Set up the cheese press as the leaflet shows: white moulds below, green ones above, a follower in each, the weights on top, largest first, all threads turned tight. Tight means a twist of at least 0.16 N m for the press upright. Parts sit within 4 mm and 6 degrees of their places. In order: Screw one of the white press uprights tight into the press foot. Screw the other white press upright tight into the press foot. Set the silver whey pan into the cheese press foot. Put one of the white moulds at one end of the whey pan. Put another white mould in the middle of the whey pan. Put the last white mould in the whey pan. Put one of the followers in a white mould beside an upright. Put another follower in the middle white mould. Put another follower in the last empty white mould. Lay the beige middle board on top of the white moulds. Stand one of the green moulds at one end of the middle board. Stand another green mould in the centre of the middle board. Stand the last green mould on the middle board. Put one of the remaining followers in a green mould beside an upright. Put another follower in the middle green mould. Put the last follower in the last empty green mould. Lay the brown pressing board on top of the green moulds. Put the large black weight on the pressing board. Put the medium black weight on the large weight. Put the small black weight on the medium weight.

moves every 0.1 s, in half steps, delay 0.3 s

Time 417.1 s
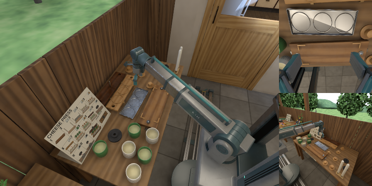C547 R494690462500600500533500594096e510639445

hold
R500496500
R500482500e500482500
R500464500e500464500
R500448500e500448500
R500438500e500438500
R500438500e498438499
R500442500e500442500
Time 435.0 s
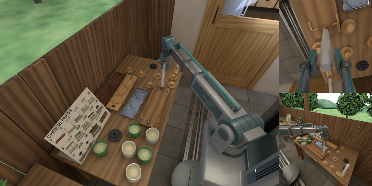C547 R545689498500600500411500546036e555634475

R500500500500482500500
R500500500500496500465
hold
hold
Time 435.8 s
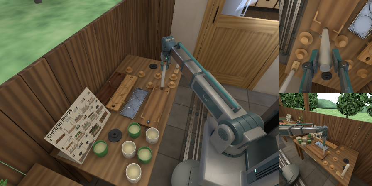C547 R545689498500600500402500482028e555634475

R500500500500538500500
R500500500500584500500
R500500500500618500500
R500500500500632500500
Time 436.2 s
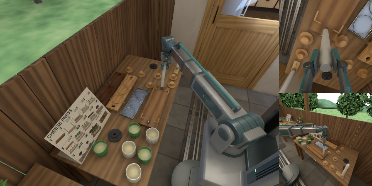C547 R545689498500600500402500483025e555634475

R500500500500634500500
R500500500500636500500
R500500500500636500500
R500500500500636500500
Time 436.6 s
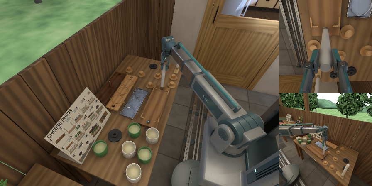C547 R545689498500600500409500542025e555634475

R500500500500636500500
R500500500500636500500
R500500500500636500500
R500500500500636500500
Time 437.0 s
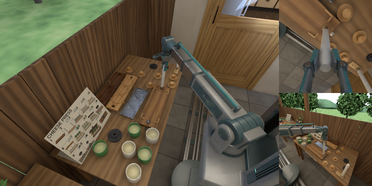C547 R545689498500600500470500596025e555634475

R500500500500636500500
R500500500500636500500
R498500499500636500500
R498500499500636500500
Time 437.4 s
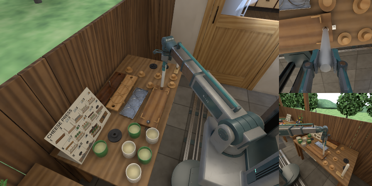C547 R545689499500600500542500591025e555634475

R498500499500636500500
R498500499500636500500
R498500499500636500500
R498500499500636500500
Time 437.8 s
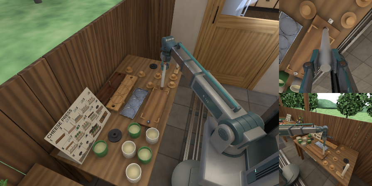C547 R545689499500600500598500520025e555634475

R498500499500634500500
R498500499500634500500
R498500499500636500500
R498500499500636500500
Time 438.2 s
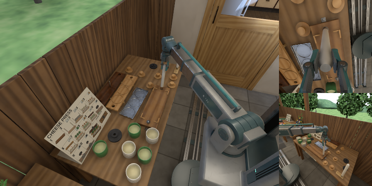C547 R545689499500600500580500440025e555634475

R498500499500636500500
R498500499500636500500
R498500499500636500500
R498500499500632500500
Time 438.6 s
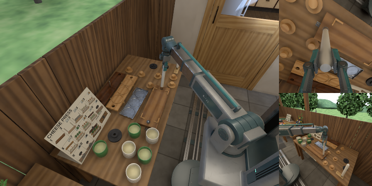C547 R545689498500600500510500401025e555635475

R498500499500598500500
R498500499500554500500
hold
hold
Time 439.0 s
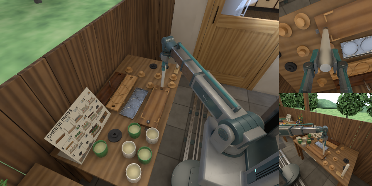C547 R545689498500600500433500425025e555635475

hold
R499500502500498500510
hold
hold
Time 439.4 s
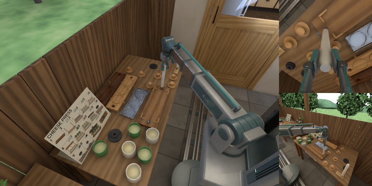C547 R545689498500600500418500443025e555635475

hold
R500500500500500500500
hold
R501500498500498500500
R500500500500462500500
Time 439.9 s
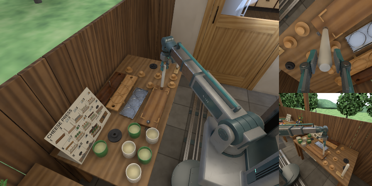C547 R545689498500600500418500443035e554635476

R500500500500418500500
R500500500500382500500
R500500500500368500500
R500500500500364500500
R500500500500364500500
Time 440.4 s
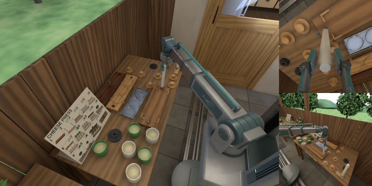C547 R545689498500600500431500427035e555635475

R500500500500364500500
R500500500500364500500
R500500500500364500500
R500500500500366500500
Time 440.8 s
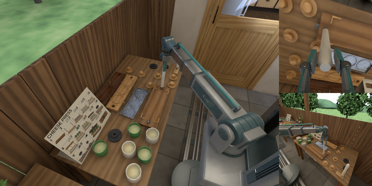C547 R545689498500600500506500400035e555635475

R500500500500366500500
R500500500500364500500
R500500500498364499500
R500500500498364499500
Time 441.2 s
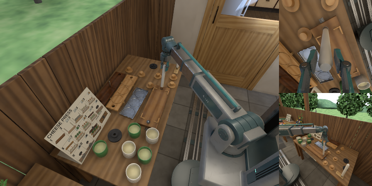C547 R545689498500600500578500438035e555635475

R500500500500364500500
R500500500500364500500
R500500500500364500500
R500500500500364500500
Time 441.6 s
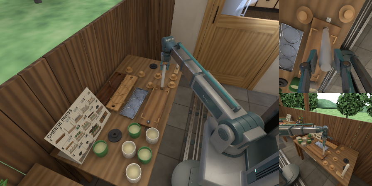C547 R545689498500600500600500506035e555635475

R500500500500364500500
R500500500500364500500
R500500500500364500500
R500500500500364500500
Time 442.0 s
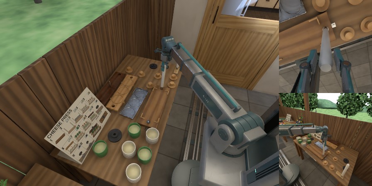C547 R545689498500600500554500584035e555635475

R500500500500364500500
R500500500500364500500
R500500500500366500500
R500500500500366500500
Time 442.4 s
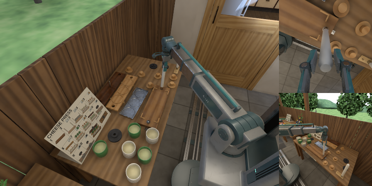C547 R545689498500600500484500599035e555635475

R500500500500364500500
R500500500500366500500
R500500500500402500500
R500500500500448500500
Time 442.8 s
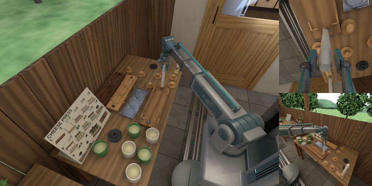C547 R545689498500600500411500546035e555635475

R500500500500482500500
R500500500500496500465
hold
hold
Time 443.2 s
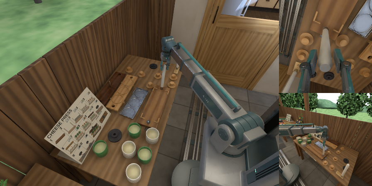C547 R545689498500600500401500484035e554635475

hold
hold
hold
R500500500500504500500
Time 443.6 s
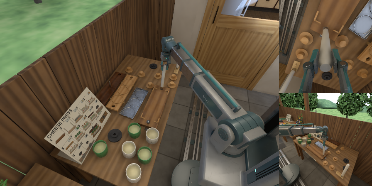C547 R545689498500600500402500482026e555635475

R500500500500538500500
R500502500500582500500
R500502500500618500500
R500502500500632500500
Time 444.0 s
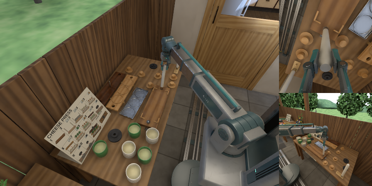C547 R545689498500600500401500485025e554635475

R500502500500634500500
R500502500500636500500
R500502500500636500500
R500502500500636500500
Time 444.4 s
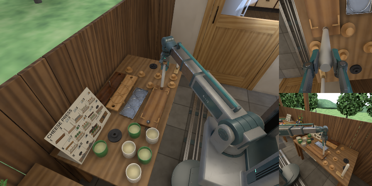C547 R545689498500600500414500551025e555635476

R500502500500636500500
R500502500500636500500
R500502500500636500500
R500502500500636500500
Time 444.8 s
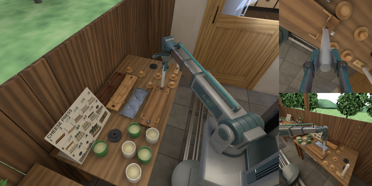C547 R545689498500600500480500598025e555635476

R498502499500636500500
R498502499500636500500
R498502499500636500500
R500502500500636500500
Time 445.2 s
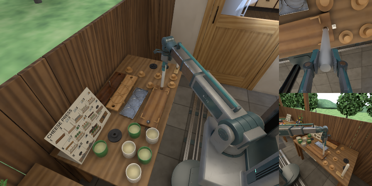C547 R545689499500600500551500586025e555635476

R500502500500636500500
R498502499500636500500
R498502499500636500500
R498502499500634500500
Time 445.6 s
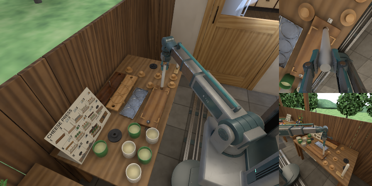C547 R545689499500600500598500520025e555635475

R498502499500634500500
R498502499500636500500
R498502499500636500500
R498502499500636500500
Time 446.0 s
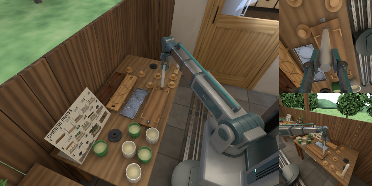C547 R545689499500600500574500433025e555635475

R498502499499636502500
R498502499499636502500
R498502499499636502500
R498502499500632500500
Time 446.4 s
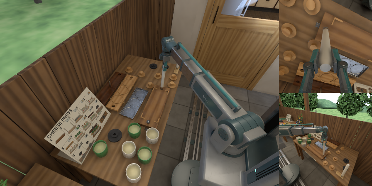C547 R545689498500600500500500400025e555635475

R498502499500598500500
R500500500500554500500
hold
hold
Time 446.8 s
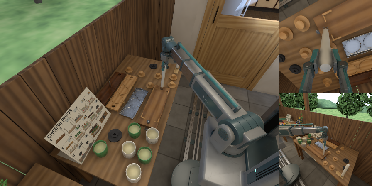C547 R545690498500600500427500431025e555635475

hold
R498500499500500500510
hold
hold
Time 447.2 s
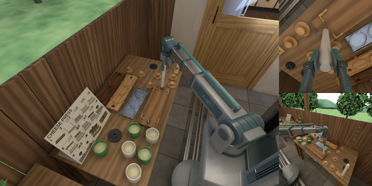C547 R545690498500600500418500443025e555635475

hold
R502500501500496500500
R502500501500462500500
R500500500500418500500
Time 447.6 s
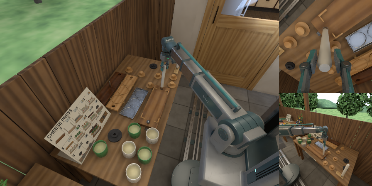C547 R545690498500600500418500443036e554635475

R500500500500382500500
R500500500500368500500
R500500500500366500500
R500500500500364500500
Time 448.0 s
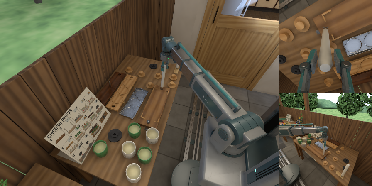C547 R545690498500600500439500421036e555635475

R500500500500364500500
R500500500498364499500
R500500500498364499500
R499502502500364500500
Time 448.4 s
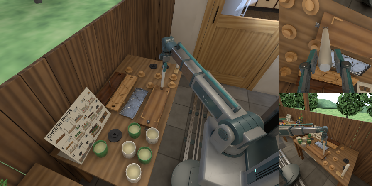C547 R545690498500600500517501401036e555635475

R500502500500364500500
R500500500500366500500
R500500500500366500500
R500500500500364500500
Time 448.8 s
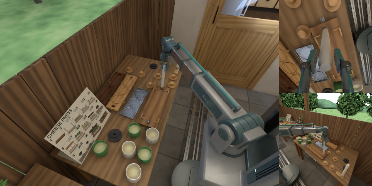C547 R545690498500600500578500438036e555635475

R500500500500364500500
R500500500500364500500
R500500500500364500500
R500500500500364500500
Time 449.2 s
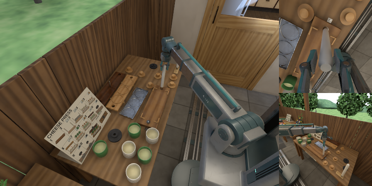C547 R545690498500600500597500526036e555635475

R500500500500364500500
R500500500500364500500
R500500500500364500500
R500500500500366500500
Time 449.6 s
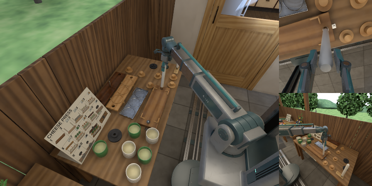C547 R545690498500600500545500589036e555635475

R500500500500366500500
R500500500500364500500
R500500500500364500500
R500500500500364500500
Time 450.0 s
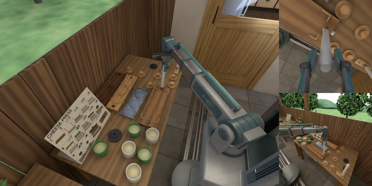C547 R545690498500600500465500594036e555635476

R500500500500364500500
R500500500502368501500
R500500500502402501500
R500500500500446500500
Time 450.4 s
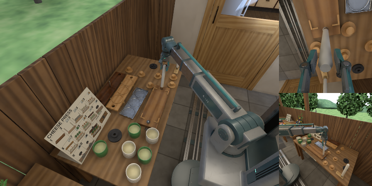C547 R545690498500600500411500546036e555635476

hold
R500500500500496500465
hold
hold
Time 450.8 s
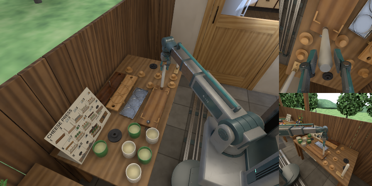C547 R545690498500600500401500483036e555635475

hold
hold
hold
R500500500500504500500
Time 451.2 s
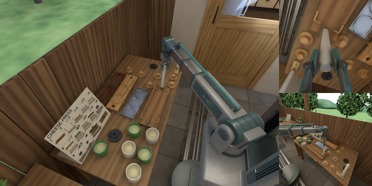C547 R545690498500600500402500482026e555635475

R500500500500538500500
R500500500500584500500
R500500500500618500500
R500500500500632500500
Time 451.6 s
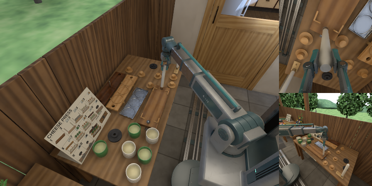C547 R545690498500600500401500485025e555635475

R500500500500634500500
R500500500500636500500
R500500500500636500500
R500500500500636500500
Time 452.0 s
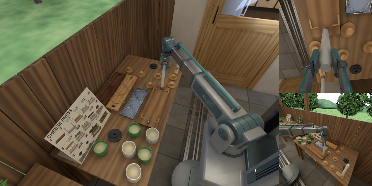C547 R545690498500600500409500542025e555635475

R500500500500636500500
R500500500500636500500
R500500500500636500500
R500500500500636500500
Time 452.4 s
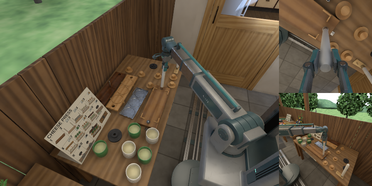C547 R545690498500600500470500596025e555635475

R500500500500636500500
R500500500500636500500
R500500500500636500500
R498500499500636500500
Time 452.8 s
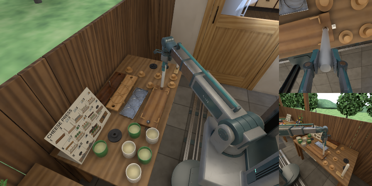C547 R545690499500600500560500580025e555635475

R498500499500636500500
R498500499500636500500
R498500499500634500500
R498500499500636500500
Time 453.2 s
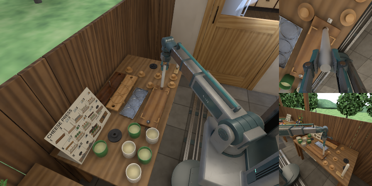C547 R545690499500600500600500509025e555635476

R498500499500636500500
R498500499500636500500
R498500499500636500500
R498500499500636500500
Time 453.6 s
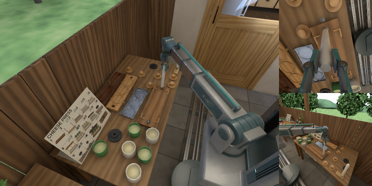C547 R545690499500600500574500433025e555635476

R498500499500636500500
R498500499500636500500
R498500499500636500500
R498500499500632500500
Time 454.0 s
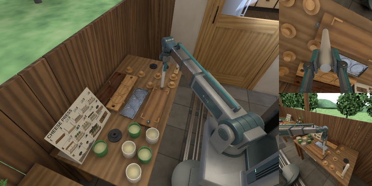C547 R545690498500600500500500400025e555635475

R498500499500598500500
R498500499500552500500
R498500499500518500500
hold
